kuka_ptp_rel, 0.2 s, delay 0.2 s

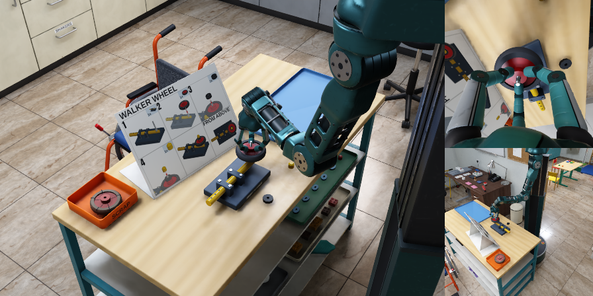R joints 47 11 89 -22 -64 -144, 347 -344 119, 3 -3 -100, -17 98 -3, 22, tips 0 -18 151, 16 9 151, -18 10 151. Torso joints 830. Base. Camera 162 941 1201, 16 -75 -64, -98 -20 -2

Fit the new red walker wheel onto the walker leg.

PTP_REL {A1 -0.02, A2 0.13, A3 -0.53, A4 -0.21, A5 0.24, A6 0.42}
GRIP(22.9)
SET_thumb({thumb_x 0.5, thumb_y -10.0, thumb_z 4.2})
SET_index({index_x 11.4, index_y 4.7, index_z 5.2})
SET_middle({middle_x -13.8, middle_y 9.2, middle_z 7.3})
